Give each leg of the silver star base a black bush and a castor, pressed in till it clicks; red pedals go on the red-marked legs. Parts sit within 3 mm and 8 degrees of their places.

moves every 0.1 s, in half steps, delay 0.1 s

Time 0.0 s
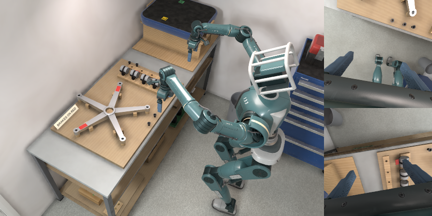C549 R560789617500600501457501410110e634745620 L513775499499600500542500591110e554733437

hold
Re499512504
Re494524508
Re493532511
Re490534509
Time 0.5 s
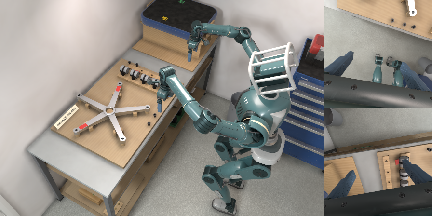C549 R560789616500600501457501410110e633748621 L513775499499600500542500591110e554733437

Re490536508
Re487538506
Re491534505
Re490528503
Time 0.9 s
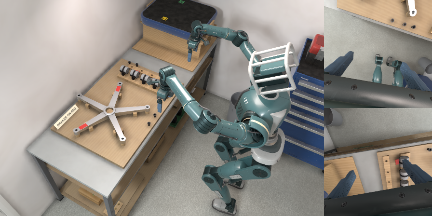C549 R560789617500600501457501410110e631755623 L513775499499600500542500591110e554734437

hold
hold
R500500500
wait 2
B502500502
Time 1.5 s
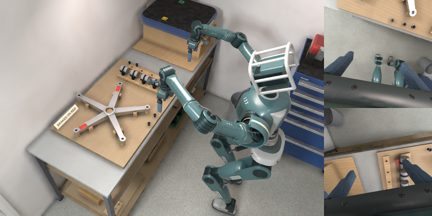C549 R560789617500600501457501410110e630759623 L513775499499600500542500591110e554733437

B508498511
B517496524
B527494537
B536492549
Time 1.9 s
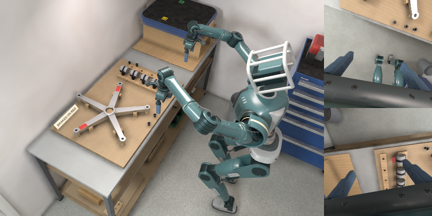C549 R551788615500600501461501408110e624759624 L509775495499600500538500592110e554733436

B543491559
B549490567
B553489573
B556489577
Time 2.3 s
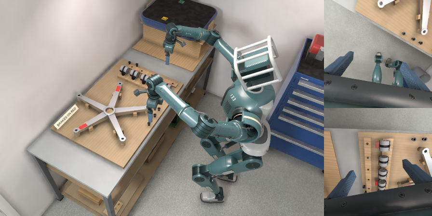C549 R516789606500600501478501402110e589759628 L497775481499600500521500598110e551733431

B557489579
B556490577
B554490574
B549491568
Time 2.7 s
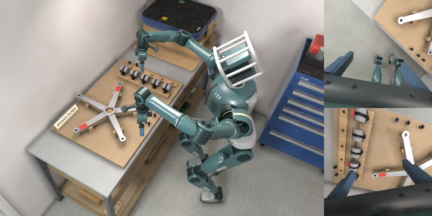C549 R475789586500600501501501400110e541759623 L484775459499600500498500600110e549733423

B543491560
B535492549
B527494538
B518496525
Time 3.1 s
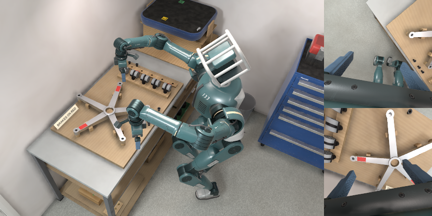C549 R449789565500600501518501402110e505759612 L479775442499600500482500598110e548733416

B509498512
hold
hold
hold
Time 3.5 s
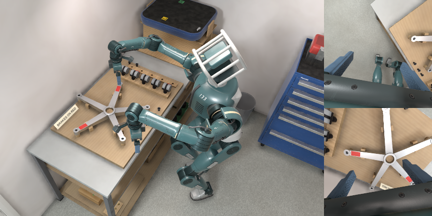C549 R444789560500600501521501402110e496759608 L478775438499600500479500598110e548733414

hold
hold
hold
R513500496500504500460e504492507 L501500496
R529500493501510497460e511484513 L503500489
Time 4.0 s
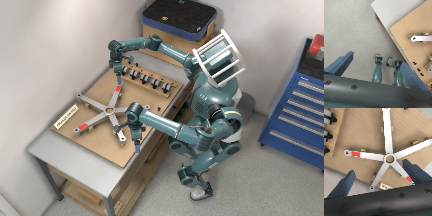C549 R444789560500600501521501402110e496759608 L478775438499600500479500598110e548733414

R548498486501516496460e516474518 L506500479
R560498483501522496460e522468522 L507500475
R577500479500528494460e523470524 L504498480
R589500475500532494464e521482527 L502498487
